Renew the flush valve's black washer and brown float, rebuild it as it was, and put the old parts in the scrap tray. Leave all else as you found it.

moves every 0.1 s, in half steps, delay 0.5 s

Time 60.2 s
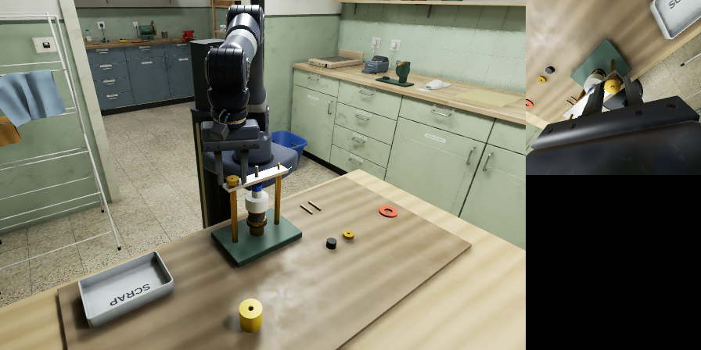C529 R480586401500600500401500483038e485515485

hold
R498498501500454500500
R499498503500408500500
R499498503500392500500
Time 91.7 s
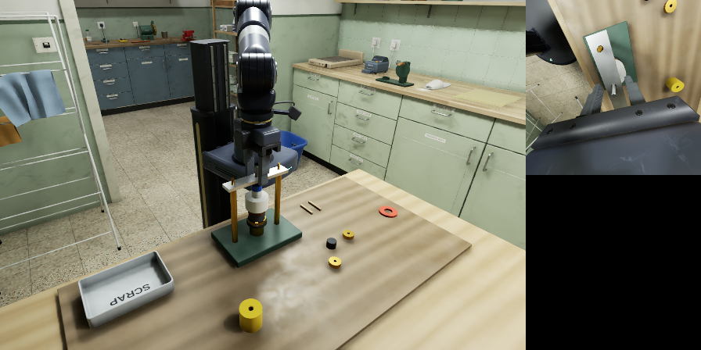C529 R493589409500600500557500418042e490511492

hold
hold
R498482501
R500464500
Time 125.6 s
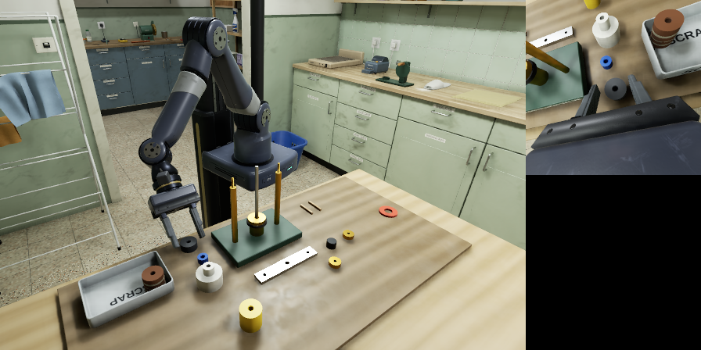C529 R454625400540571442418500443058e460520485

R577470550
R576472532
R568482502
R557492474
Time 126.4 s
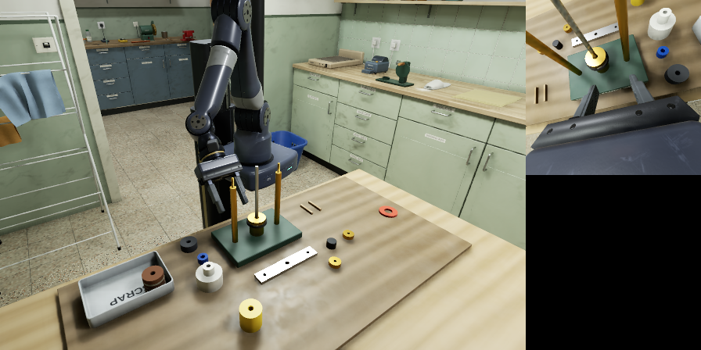C529 R482615420540571442418499443058e477507503

R509500488499500498500
hold
hold
R498500501500500500477
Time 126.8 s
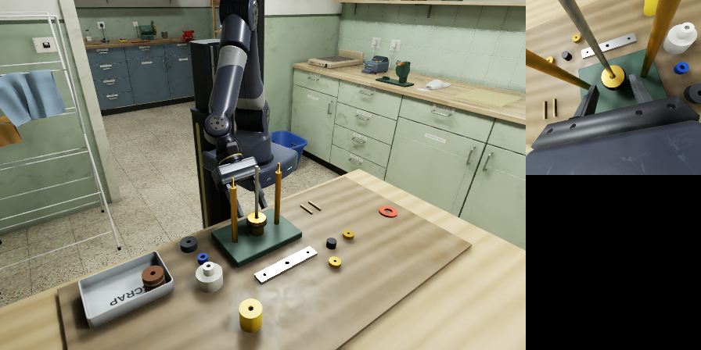C529 R493615411540571442418500443058e480509497

hold
hold
R501498502
hold
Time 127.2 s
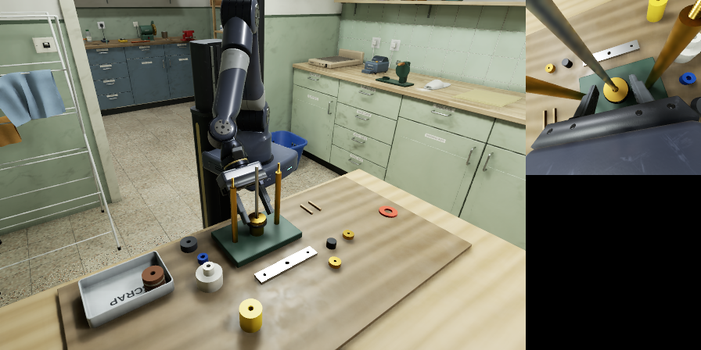C529 R495615408541570442418500443058e481509496

hold
hold
hold
R501482502
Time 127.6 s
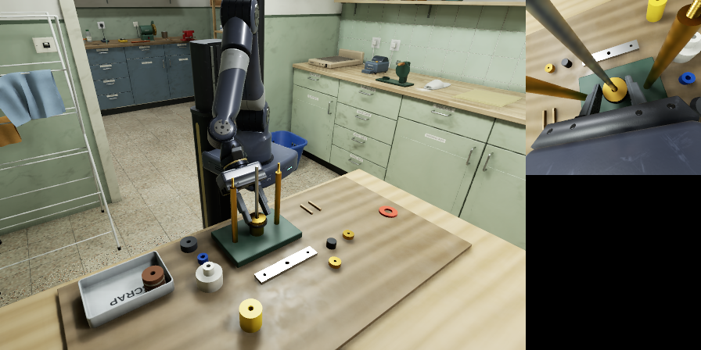C529 R494616408541571442418500443044e481509496

R501462502
R501438502
R501422502
R501412502
R501410502
R501410502
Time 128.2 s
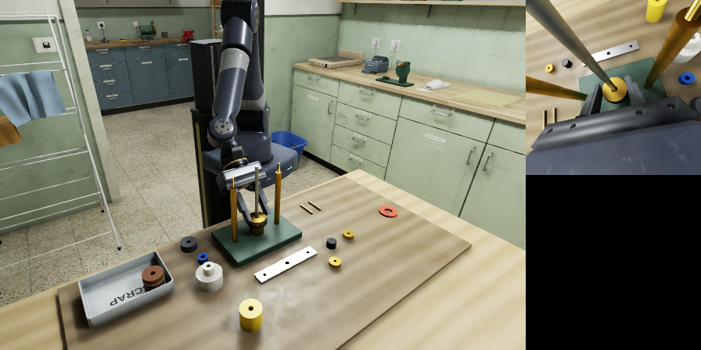C529 R494613408541571442418500443043e481508499

R501412502
R501418502
R503428501
R511446503
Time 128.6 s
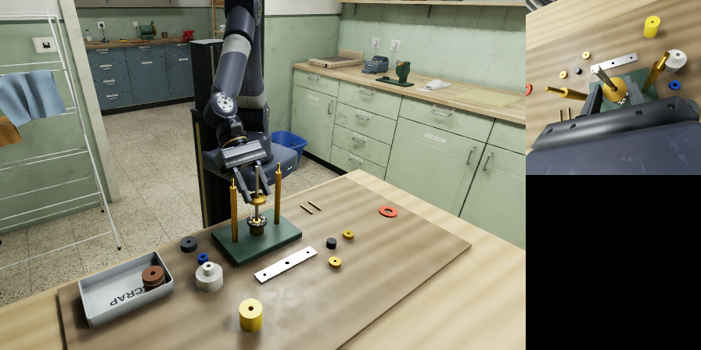C529 R494596408541571442418500443043e483504510

R525464507
R550482510500498500500
R575494517
R591498521500496500500
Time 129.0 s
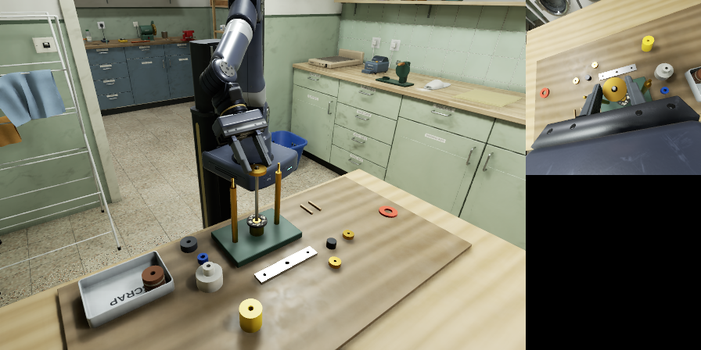C529 R494578408541571442418500443043e485502519

R597500525
R597512525499496498500
R594524522499496498500
R578546519500496500500
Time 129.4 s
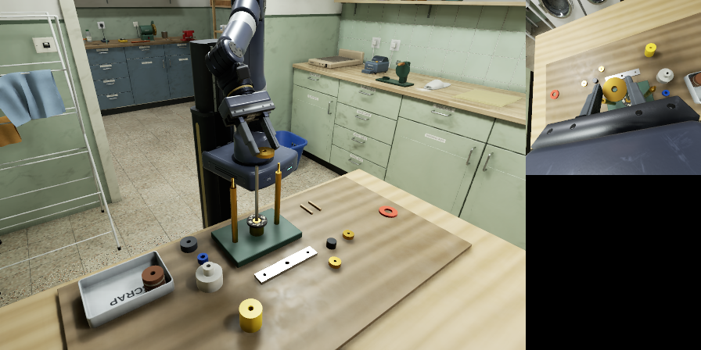C529 R503572410541571443419500442043e487501523

R565568516500496500500
R545586511500496500500
R527596507500496500500
R512600505
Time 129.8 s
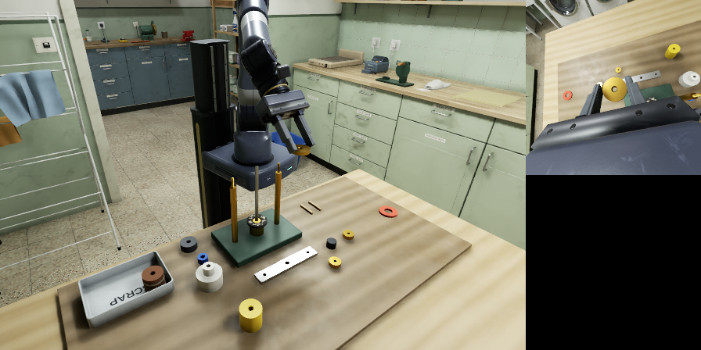C529 R524573415543571443420500440043e489501526

R504602502499498498500
R500600500
R497598499500498500500
R498590501
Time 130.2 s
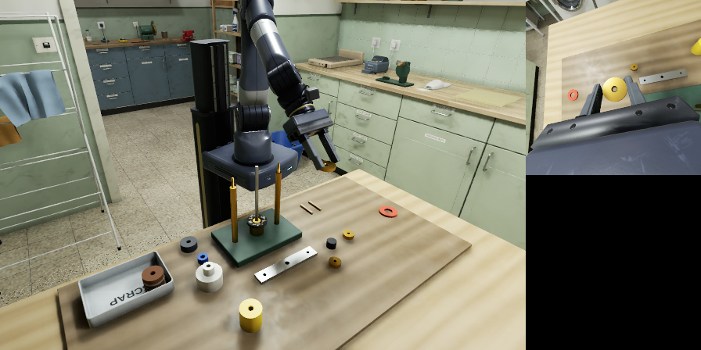C529 R537589417544571445422500438043e492502517

R498582501500498500500
R498558501
R500536500
R500518500
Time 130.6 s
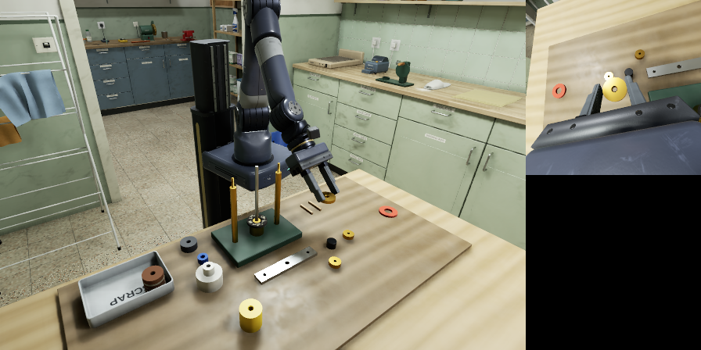C529 R538612418545570445423500437043e497507501

R500506500500500500515
hold
hold
R498500501
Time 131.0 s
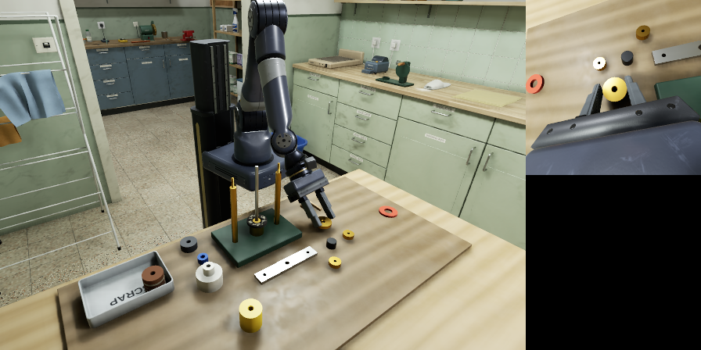C529 R538628418545571446423500436043e500513490

hold
hold
hold
hold
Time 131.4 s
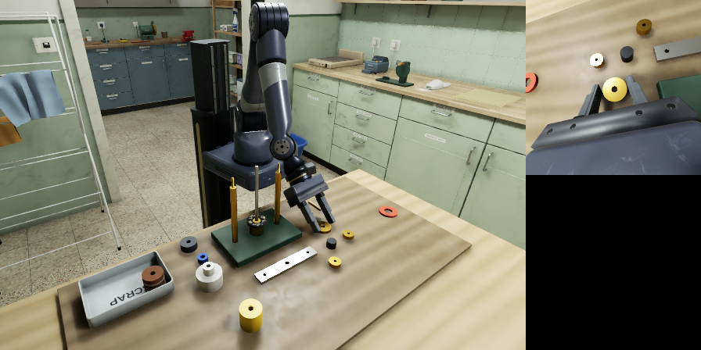C529 R538629418545571446423500436056e500514489

hold
hold
R499500498
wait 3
R498484504
R495470507500500500504
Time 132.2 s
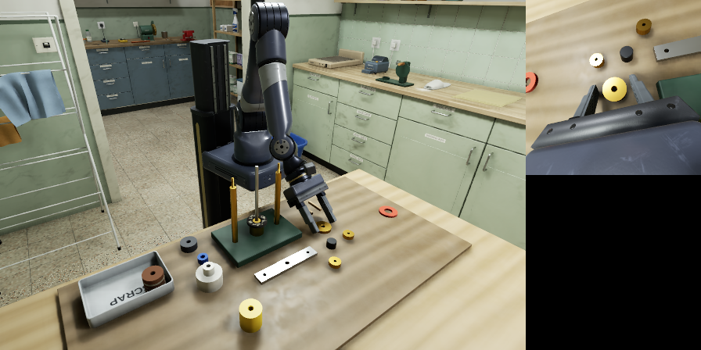C529 R537630418545571446423500436058e500514489

R487468517
R479476531
R466486550
R454496564
R444498567
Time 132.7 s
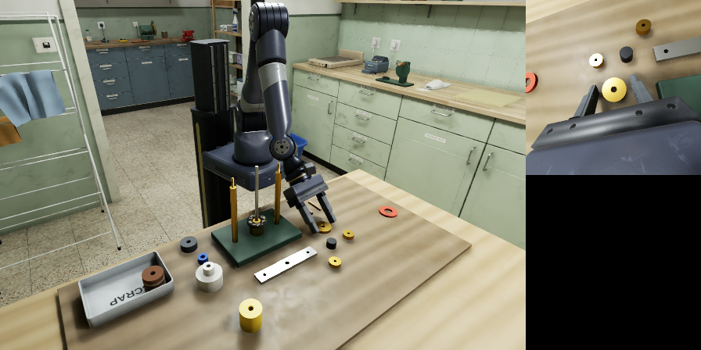C529 R537627418546571446423500436058e499512492

R438498561
R431494540500502500500
R425490514500504500500
R419486487500504500500
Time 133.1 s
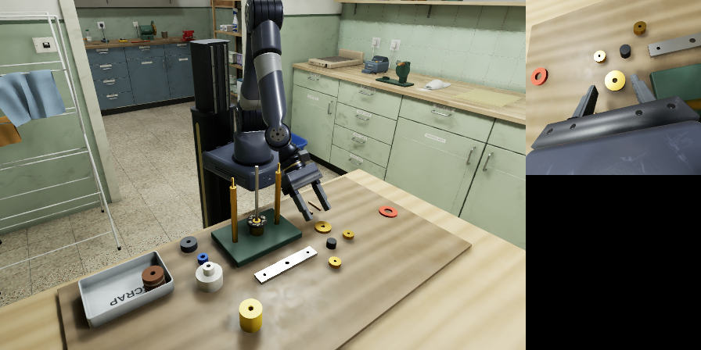C529 R531623426545571446423500436062e495508500

R416484467500506500500
R416482454500506500500
R418482446501506502500
R430484443501506502500
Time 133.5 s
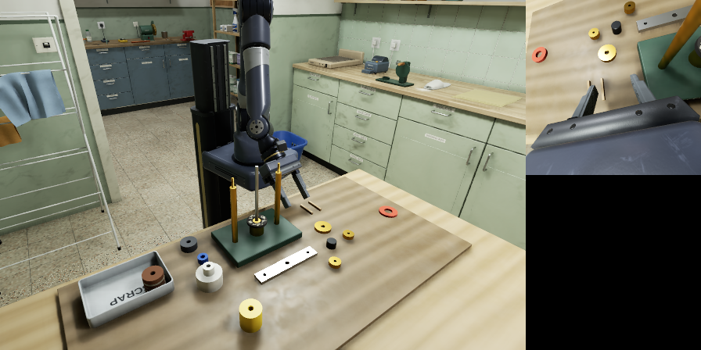C529 R517622437545570445423500437062e488505507

R442486443500506500500
R467492447
R494498450
R518502451
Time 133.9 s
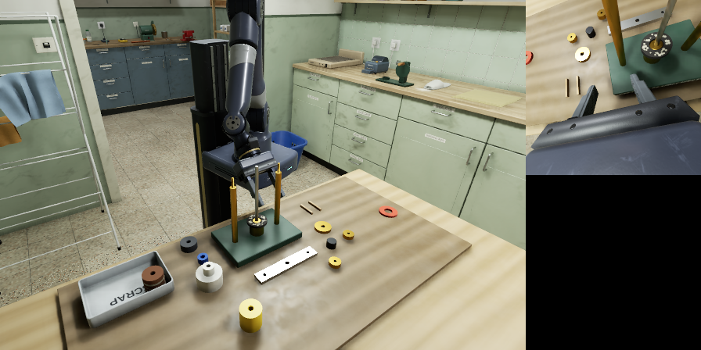C529 R499618429543570443420500440062e482505506

R529504453498502501500
R526504464
R517502477
R508502491500500500500
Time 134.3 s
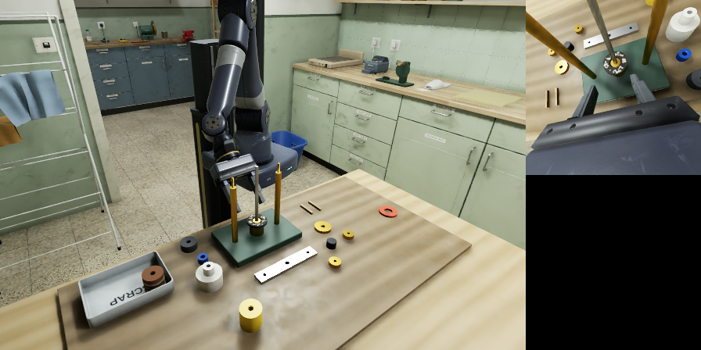C529 R489616418541571442419501442062e478508500

hold
hold
R500498500500500500479
hold
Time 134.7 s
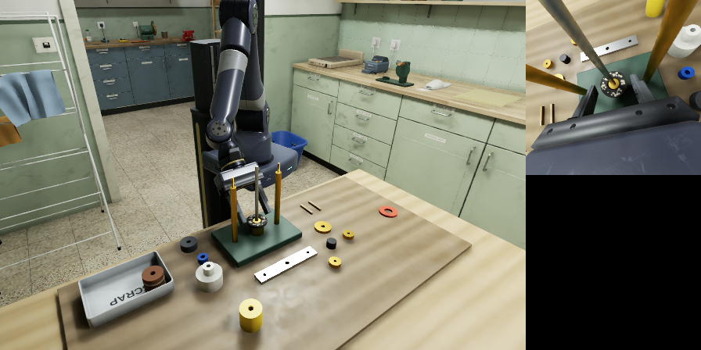C529 R493617409541571442418500443062e480510495

hold
hold
hold
hold
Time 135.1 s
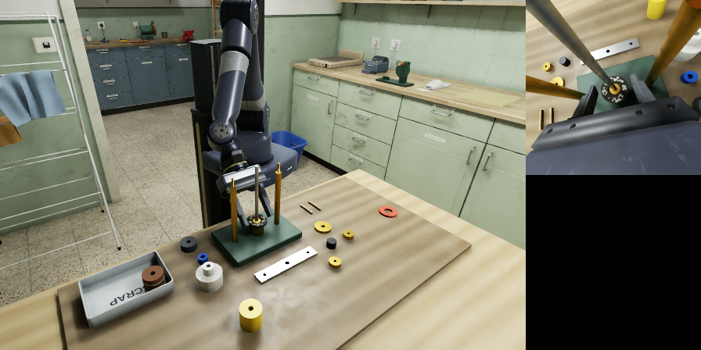C529 R494617408541571442418500443061e480510494

R498484501
R498464501
R501440502
R501424502
R500414500
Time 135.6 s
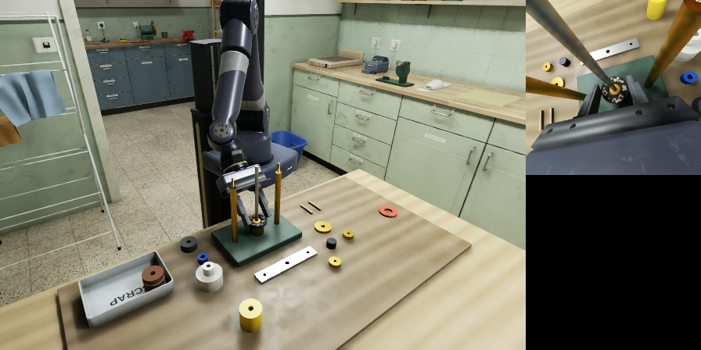C529 R494617408541571442418500443049e480510494

R500412500
R500414500
R500414500
R500418500
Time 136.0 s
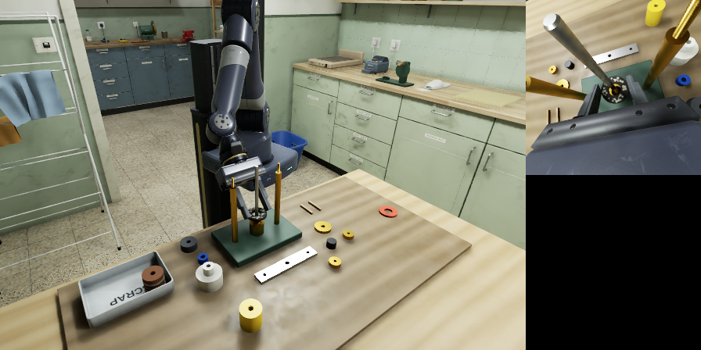C529 R494608408541571442418500443049e482506503

R500424500
R495440496
R488460491
R468478477
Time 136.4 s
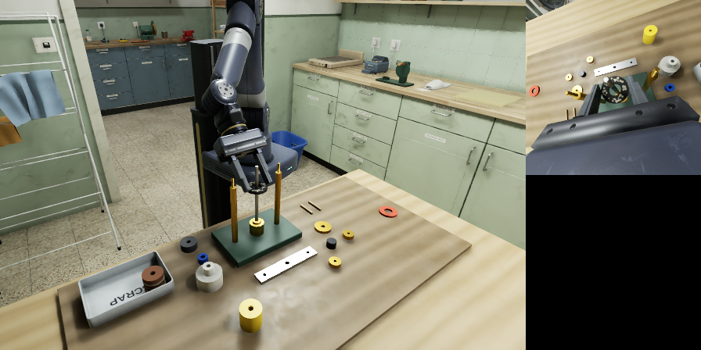C529 R494589408541571442418500443049e484503514

R449490465
R437500458
R433508456
R427522450
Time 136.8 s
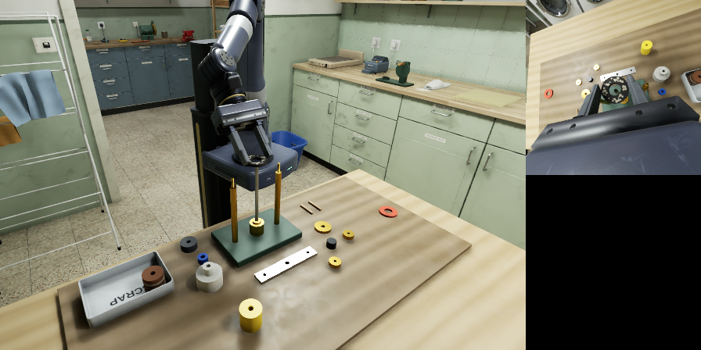C529 R493574407541571442418500442049e485502519

R425534446
R423544447
R424548449
R427552450
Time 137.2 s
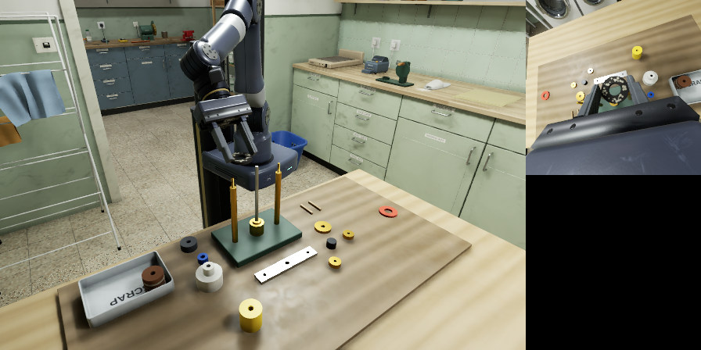C529 R482572400541571442418500442049e480505509

R429556453
R429558453
R432558454
R432558454
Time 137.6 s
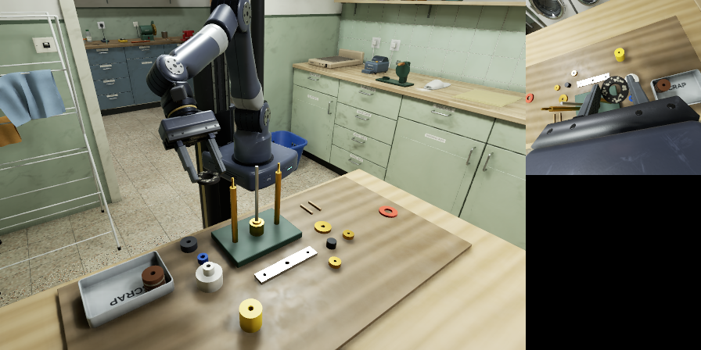C529 R465580388541571442418500442049e471512494

R432558454
R432558454
R436556456
R444552463
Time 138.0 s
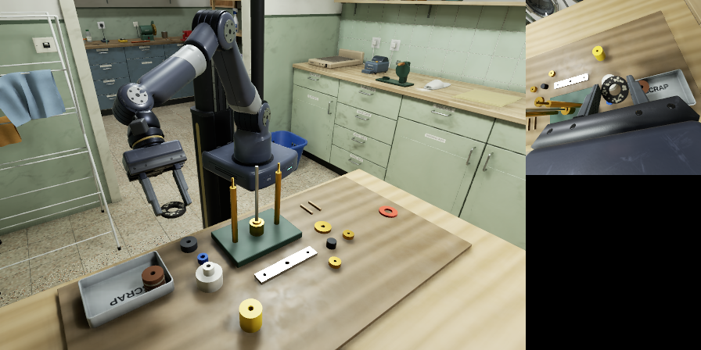C529 R449593378541571442418500442049e460523480

R458546471
R477538483
R490530494
R498516501
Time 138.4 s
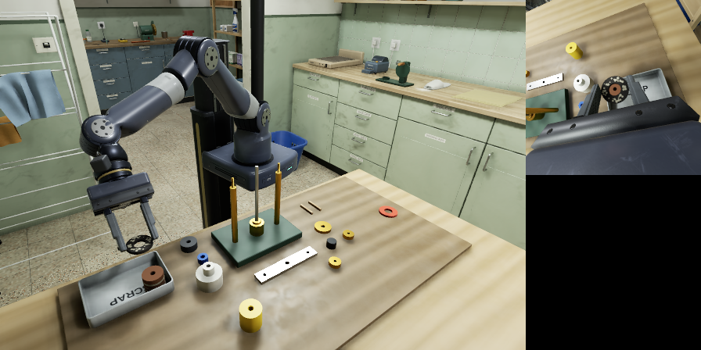C529 R434606367541571442418500442049e450540469

R501506502
hold
hold
hold
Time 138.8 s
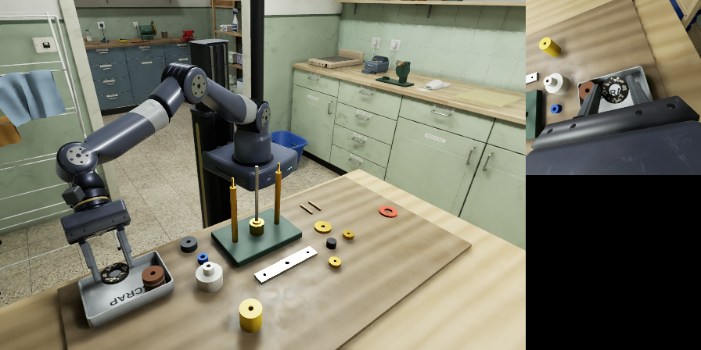C529 R426616362541571442418500442049e445550465

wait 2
R502498503
hold
R503496501
hold
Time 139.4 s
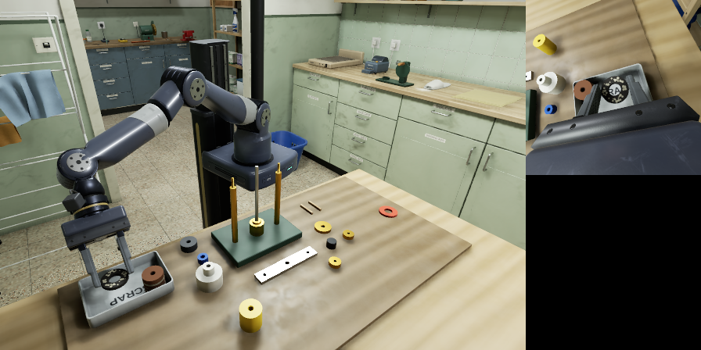C529 R426618362541571442418500442049e445551464

hold
R501510502
R501524502
R501536502
R501540502
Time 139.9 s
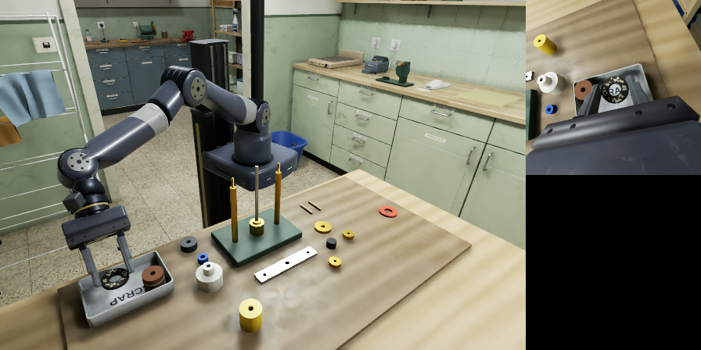C529 R426618362541571442418500442049e445550464

R501534502
R501522502
R501510502
R501504502500500500510
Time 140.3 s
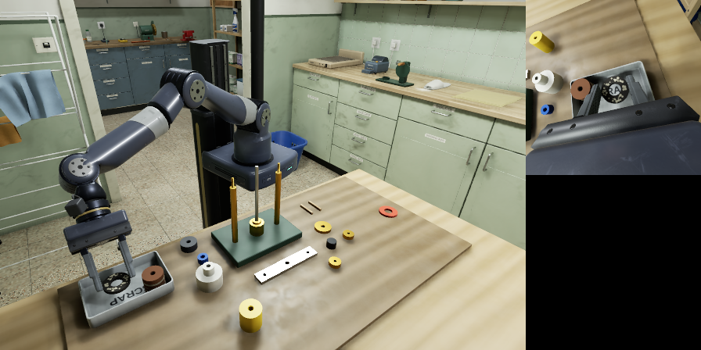C529 R427623362541571442418500442049e445552464

R501500502500500500507
hold
hold
hold
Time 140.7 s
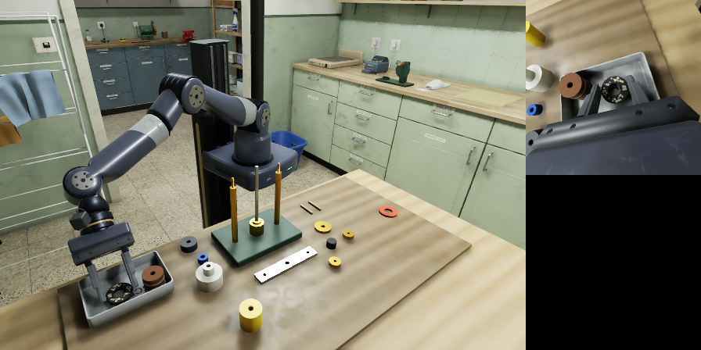C529 R426628362541570442418500442049e444555463

hold
R501480502
R502460503
R504444507
R510442513500498500508
R523456528500496500500
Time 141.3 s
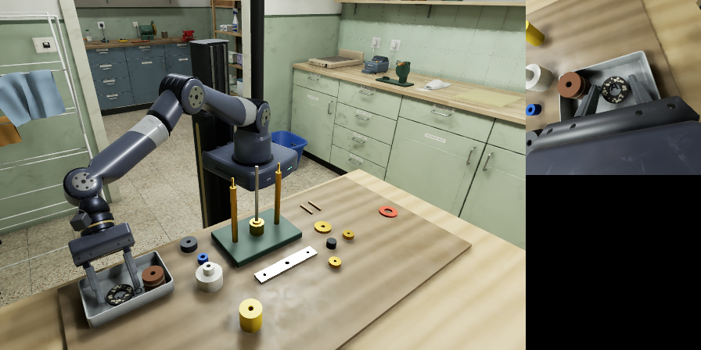C529 R426628362541571442418500442056e444555463

R538476545500494500500
R553490564500490500500
R564496579500488500500
R571498586500488500500
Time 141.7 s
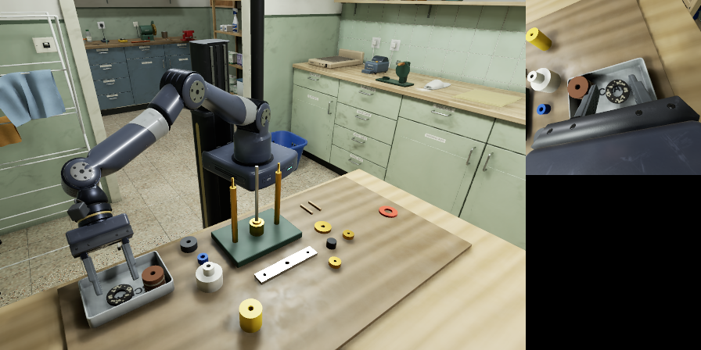C529 R427620363541571442418500442056e446549465

R572498588500486500500
R571500586502486499500
R572500585502486499500
R573500587500486500500
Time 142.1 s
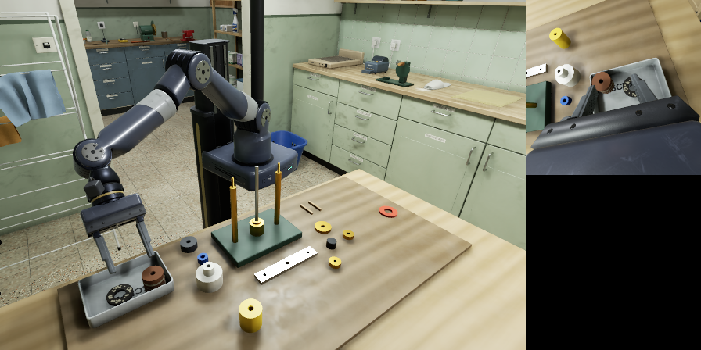C529 R436615374544570444422500438064e451535473

R571498586500486500500
R570498585502486499500
R572500585502486499500
R577500581500486500500
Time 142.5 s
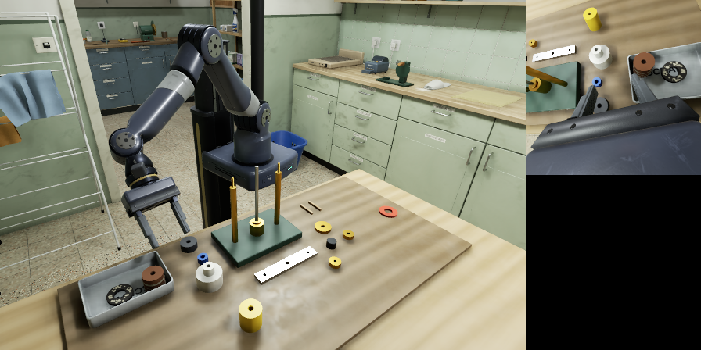C529 R451615392549570449428500431064e458523483

R581500576500486500500
R586500568502486499500
R589500562502486499500
R596498553500486500500
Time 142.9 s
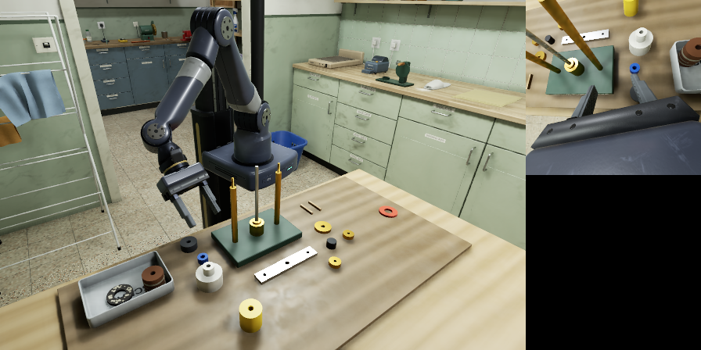C529 R467615411554570454435500424064e465514492

R598498545500486500500
R601500539500486500500
R604500532500486500500
R605500522500486500500
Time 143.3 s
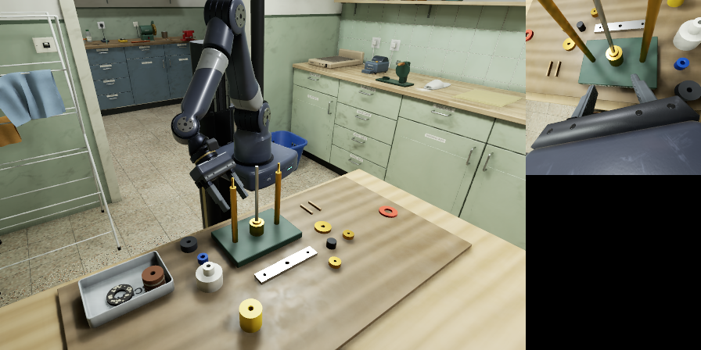C529 R485615426558570459443500418064e474508501

R606498512502486499500
R607498505502486499500
R607498501499488498500
R607498501499488498500
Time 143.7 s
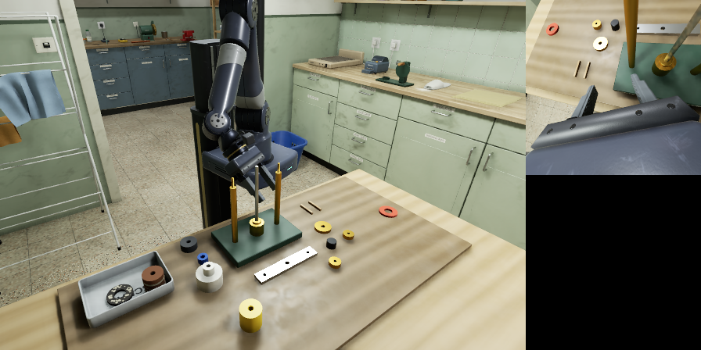C529 R507615436562571465452499413064e482505505

R610498499500488500500
R607500498500488500500
R609500497499486498500
R609498497499486498500
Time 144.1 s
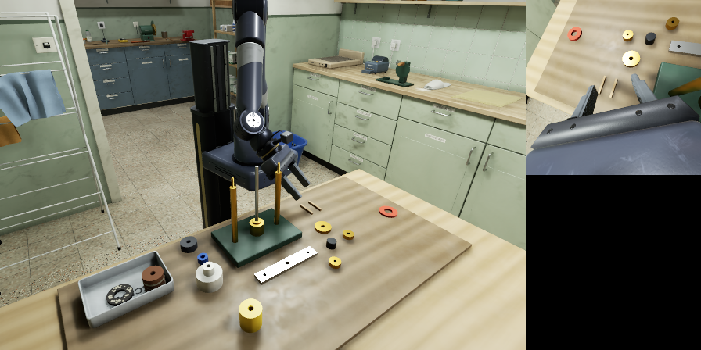C529 R530615438565571472461500408064e490506505

R607498498500488500500
R603498498500488500500
R596500498499490498500
R575508498501492497500
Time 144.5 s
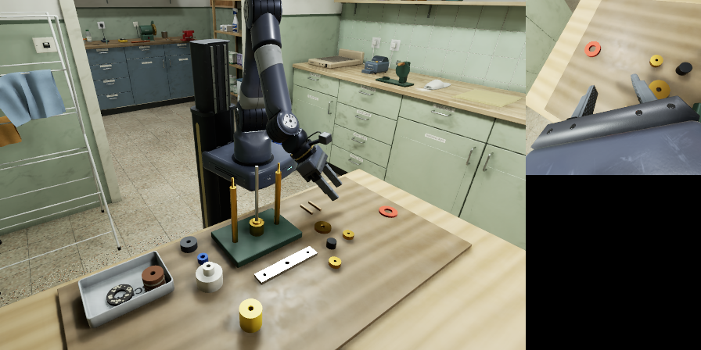C529 R554615438567571478470500405064e500508501

R553518499501494497500
R527526498
R511528498500498500500
R502518499
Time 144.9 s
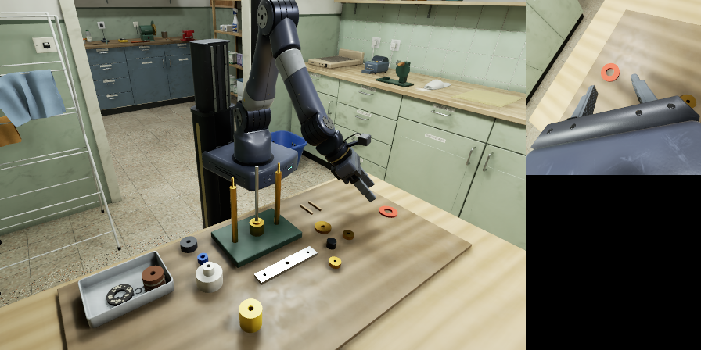C529 R578615438569571485479499402064e510512497

hold
hold
hold
hold
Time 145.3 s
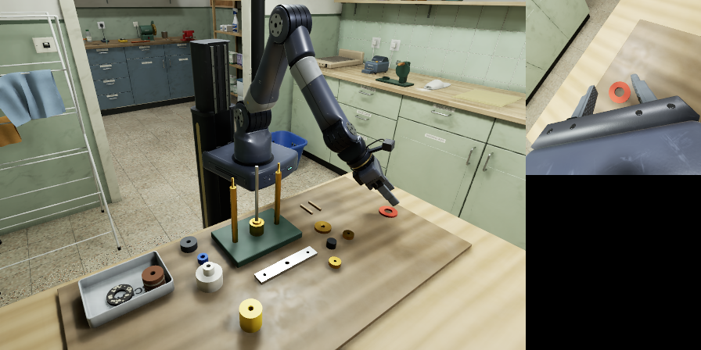C529 R588620438570571488483500402064e516516492

hold
hold
R496500500
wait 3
R497508499
